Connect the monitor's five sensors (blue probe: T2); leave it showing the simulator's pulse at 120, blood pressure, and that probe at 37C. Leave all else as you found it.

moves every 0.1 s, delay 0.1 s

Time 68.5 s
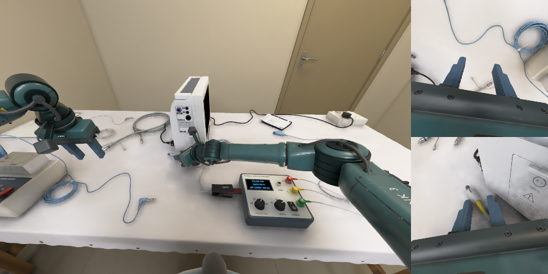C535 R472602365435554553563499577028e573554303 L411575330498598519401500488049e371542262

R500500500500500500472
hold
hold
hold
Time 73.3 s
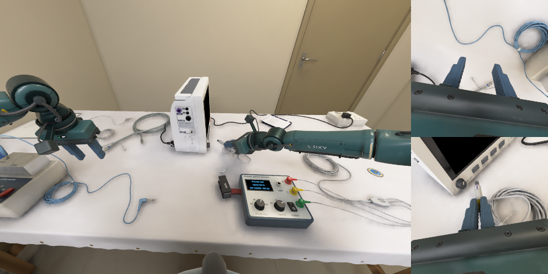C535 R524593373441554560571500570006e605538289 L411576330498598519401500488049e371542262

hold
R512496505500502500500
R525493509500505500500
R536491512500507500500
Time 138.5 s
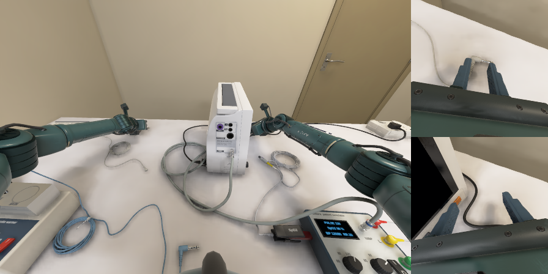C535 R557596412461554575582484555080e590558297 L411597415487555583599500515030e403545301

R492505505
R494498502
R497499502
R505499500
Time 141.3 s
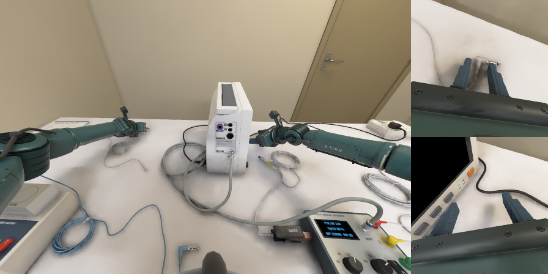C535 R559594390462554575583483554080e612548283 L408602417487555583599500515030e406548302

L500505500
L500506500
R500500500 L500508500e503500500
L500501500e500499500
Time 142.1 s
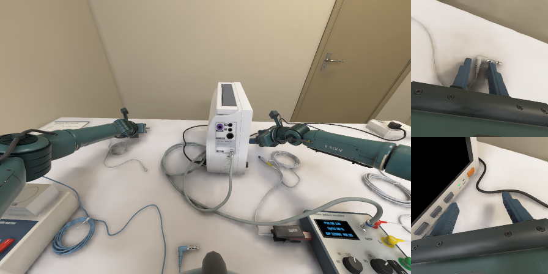C535 R559594390462554575583483554080e612548283 L408603417487554583599500515030e406549302

hold
L500501500500500500469
hold
hold
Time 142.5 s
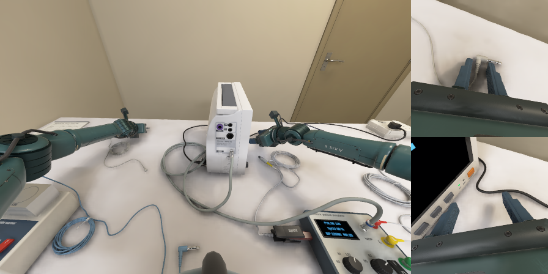C535 R559594390462554575583483554080e612548283 L408603418488554583599499515018e406549302

hold
hold
hold
hold
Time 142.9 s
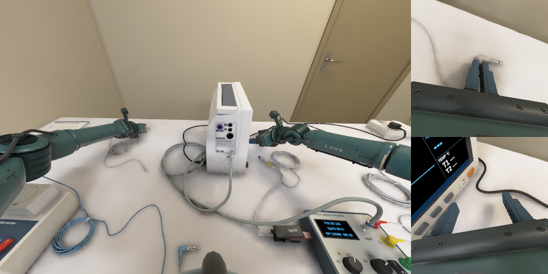C535 R559594390462554575583483554080e612548283 L408603417487554583599500515005e406549302

hold
R495504504 L501491490500499500500
R491508508 L504483478500498500500
R489507507 L507483465500495500500
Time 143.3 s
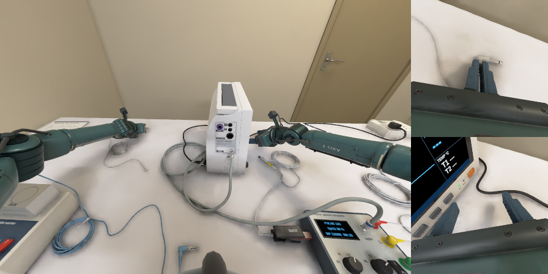C535 R557596392462554575583483554080e610549285 L408600413486554583599500517005e400546299

R491505505 L509490455500492500500
R492502503 L510494449501491500500e471494475
R493500501 L510497448501490500500e477495478
R494500501 L510499448500489500500e484498484
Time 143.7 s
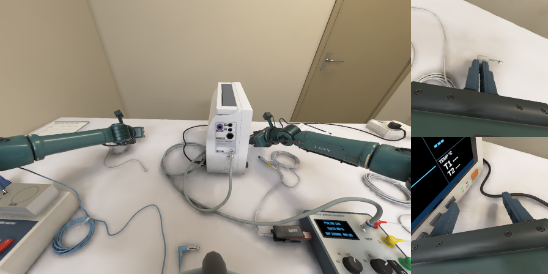C535 R554598393463554575583483554080e608550287 L412597392475554581596500529005e388544289

R496500501 L509500448500489499500e487499486
R506499500 L509501447500489499500
R515496498 L509501447499489500500
R519483494499498502500 L510501447499489500500
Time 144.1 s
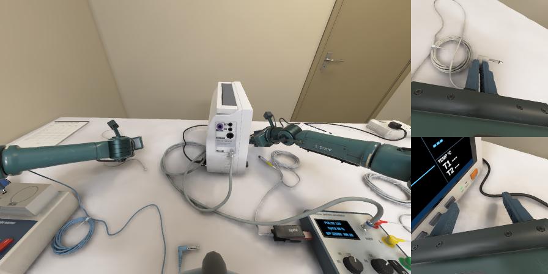C535 R557596393462554575582483554080e609549286 L416597369463554575590500545005e383544283

R519468488497496504500 L510500447500489500500e498502497
R518454483496495505500 L509501447500489500500e501503500
R517446480496494506500 L509502447500489500500e502505502
R516445480496493506500 L509505454499491500500e503506504
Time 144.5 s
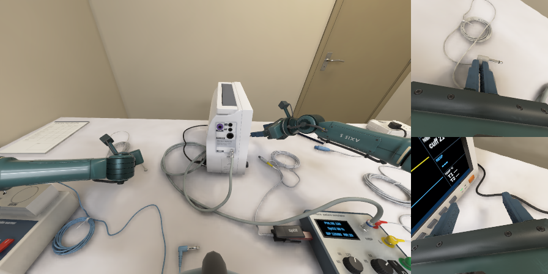C535 R565579386453555569579492560080e617545278 L421597346451554569582500558005e382545282

R514450482496493506500 L508509463499494500500e504506505
R510464487497495504500 L506513473499496499500
R506478492498497502500 L504514481500498500515
R503490497499499501500 L502508491
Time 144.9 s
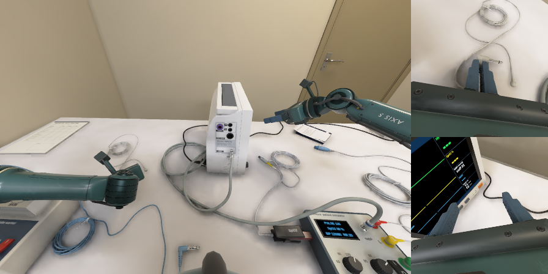C535 R569562380444554563575499567080e621541273 L423601334447554565578500563005e384549283

L501503497
hold
L500498500
L500488500
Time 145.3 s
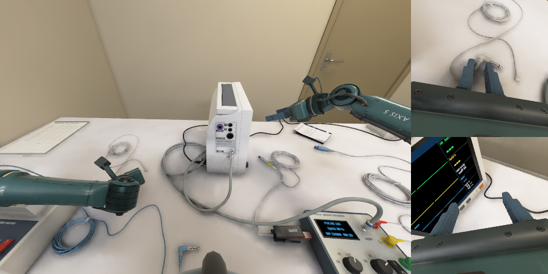C535 R569562379444554563575500567080e621541273 L423602333447554565578500563020e384549283

L499476501499501499480
L497462504496506497500
L494453507493512496500
L491448509490517495500
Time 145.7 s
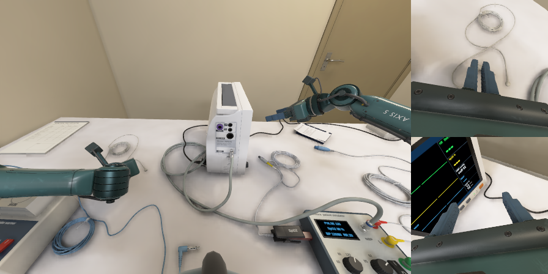C535 R569562379444554563575500567080e621541273 L422587334455560567583501556000e377542275

L491447510488520495500
L490445510487521495500
L490447510487521496500
L490446509486521497500
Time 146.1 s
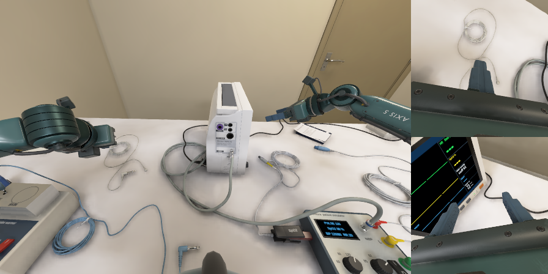C535 R569562380444554563575500567080e621541273 L418564339481575564596500528000e370536260

L490448508486520499500e503483502
L492454507487518500500
L493461506489515500500
L495474503492511500500
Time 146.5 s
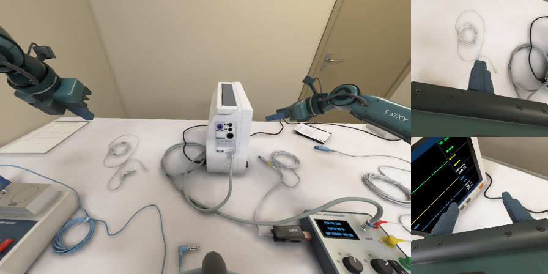C535 R569562379444554563575499567080e621541273 L414542342500587550600500499000e373529263

L497485502496507500500
L499493501
hold
L500500500500500501500
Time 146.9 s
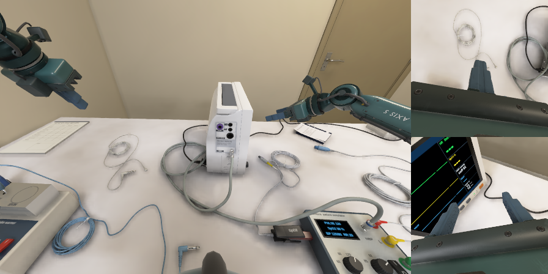C535 R569561379444554563575499567080e621541273 L414539342502588548600500495000e374527265

hold
hold
B500497500
B500493500
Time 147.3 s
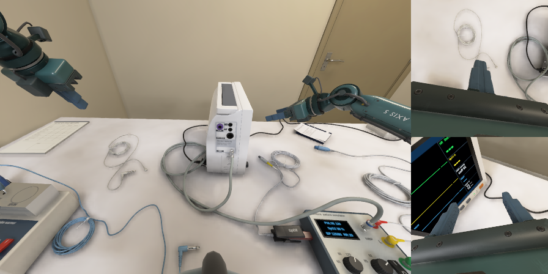C535 R570561379444554563575499567080e621541273 L414539342502588548600501495000e374527265

B500487500
B499482500
B499477500
B499473499
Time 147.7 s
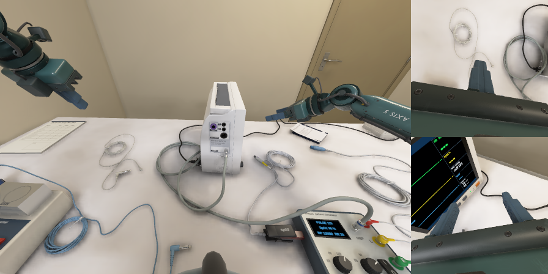C535 R569561380444554563575499567080e619541273 L414539342502588548600501495000e372527265

B500470499
B500467500
B499465500
B499464499
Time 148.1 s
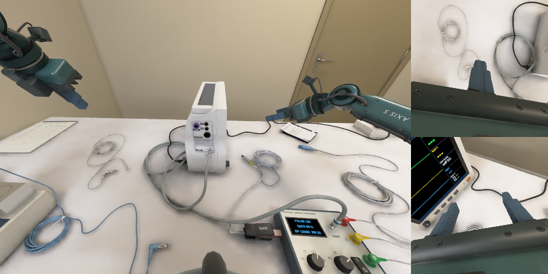C535 R569562379444554563575499567080e621541273 L414539342502588548600501495000e374527265

B499463499
B499464500
B499465500
B499467500
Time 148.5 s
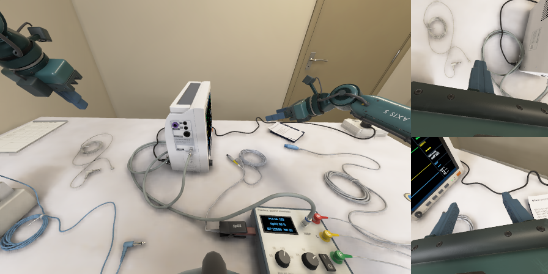C535 R569561380444554563575500567080e621541273 L414539342502588548600501495000e374527265

B499470499
B499473499
B500477500
B500482500
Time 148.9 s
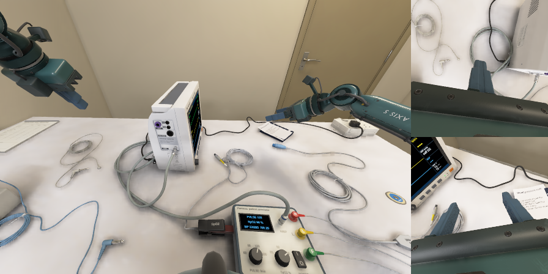C535 R569561380444554563575500567080e621541273 L414539342502588548600501495000e374527265

B500487500
B500492500
hold
hold
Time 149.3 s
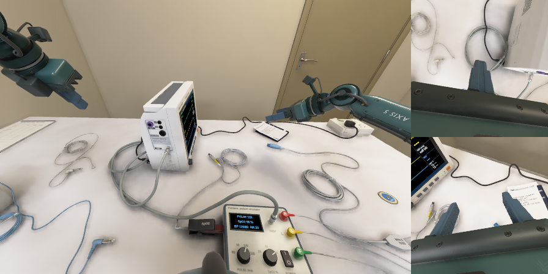C535 R569562379444554563575500567080e621541273 L414539342502588548600501495000e374527265

hold
hold
R501501500499500500460
R503508500497497497460
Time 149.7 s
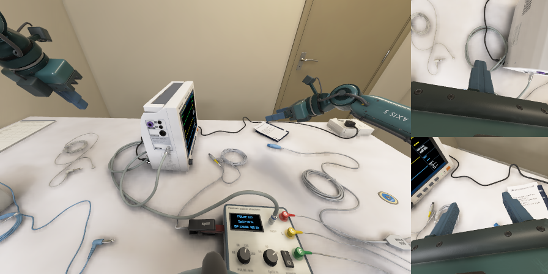C535 R570562379444555563575500567077e621541273 L414539342502588548600501495000e374527265

R507517500494494494460
R513529501490491489500
R518538501487488485500
R520542500485487483500
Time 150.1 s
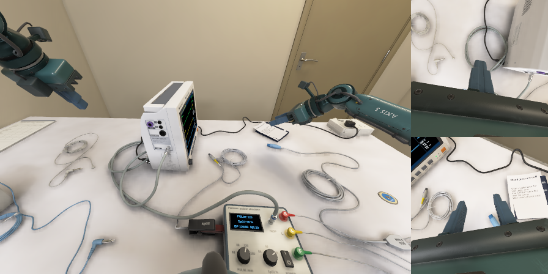C535 R576575380448573543563499578037e615541280 L414539342502588548600501495000e374527265

R519542499486487484500
R514538499491491488500
R508535500495495493500
R504527500
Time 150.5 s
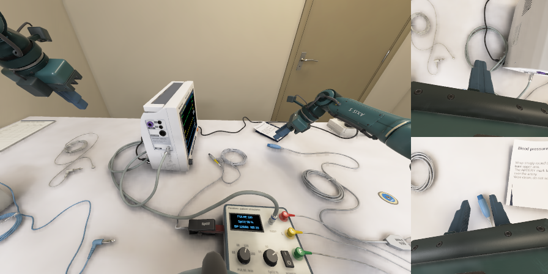C535 R581590380455585528554500584037e606544289 L414539342502588548600501495000e374527265

R501521500500500499500
R501511500
R500504500
R500500500
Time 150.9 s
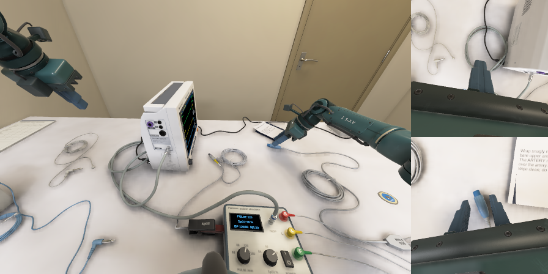C535 R581595380456585528554500584037e606546289 L414539342502588548600501495000e374527265

hold
hold
R500502500
R500504500
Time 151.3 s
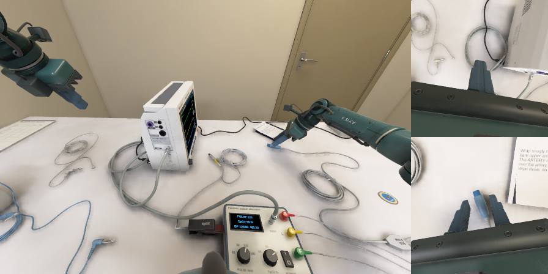C535 R581596380456585528554500584037e606546289 L414539342502588548600501495000e374527265

R501506500
R501505500
R500505500
R500505500
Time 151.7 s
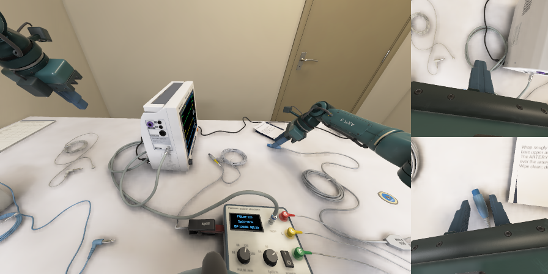C535 R581598380456585528554500584037e606548289 L414539342502588548600501495000e374527265

R500506500
R500506500
R500505500
R500505500
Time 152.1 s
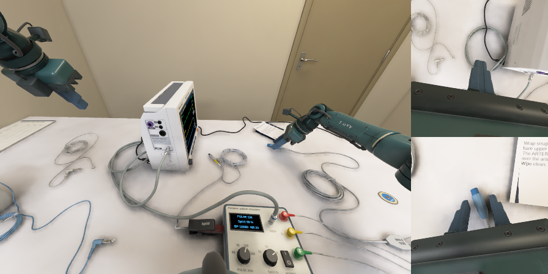C535 R581600380456585528554500584037e605549289 L414539342502588548600501495000e374527265

R500505500
R500505500
R500505500
R500506500
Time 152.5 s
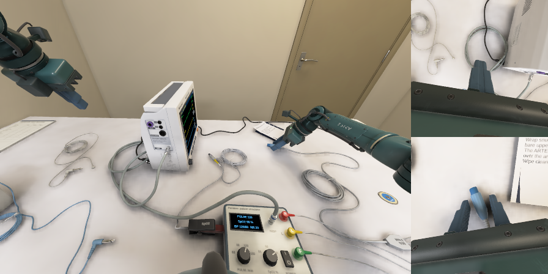C535 R581602380456585529554500584037e605550289 L414539342502588548600501495000e374527265

R500500500
hold
hold
hold
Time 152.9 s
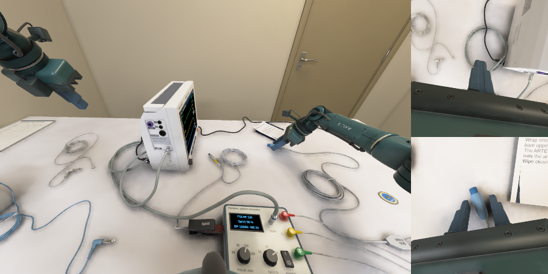C535 R581602380456585529554500584037e605549289 L414539342502588548600501495000e374527265

hold
hold
R500500500500500500463
hold
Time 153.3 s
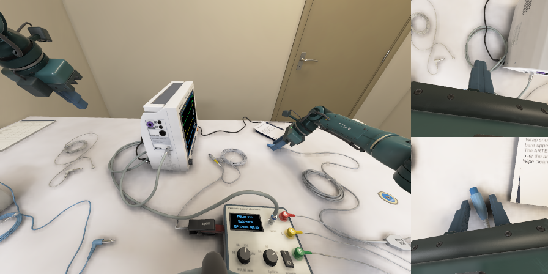C535 R581602380456585529554500584035e605549289 L414539342502588548600501495000e374527265

hold
hold
hold
hold
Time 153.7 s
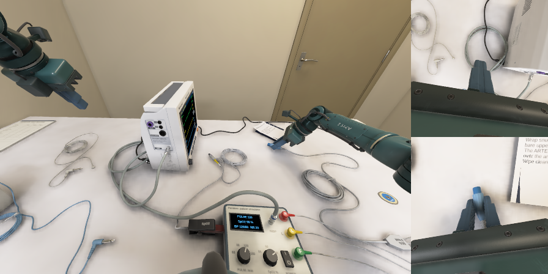C535 R581602380456585529554500584018e605549289 L414539342502588548600501495000e374527265

hold
hold
R499486500 L500487500
R498471498 L504476502500502500500
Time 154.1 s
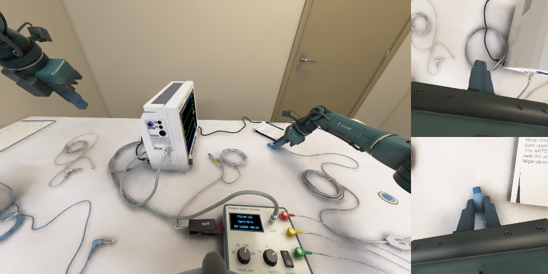C535 R581600380456585528554500584018e605549289 L414537342502588548600501495000e374526265

R491457490500503500500 L519476511501509500500
R482453481500506500500 L535484522502516500500
R472458470500508500500 L547492530502522500500
R465467462499510500500 L552496532502525499500
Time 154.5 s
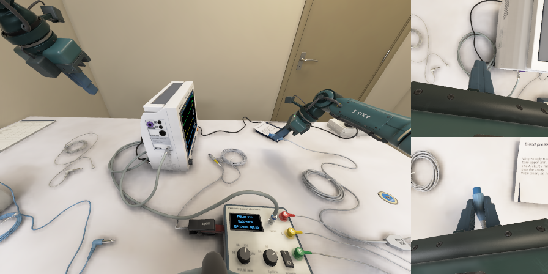C535 R572580369459585533562499578018e614540281 L430529352515586548595501469000e381521275

R460471458499511500500 L555498533502526498500
R460472458499511500500 L554499533502525498500e531492532
R459472459499511501500 L554499533503525499500
R457474461499511501500e501482495 L553498531503525499500
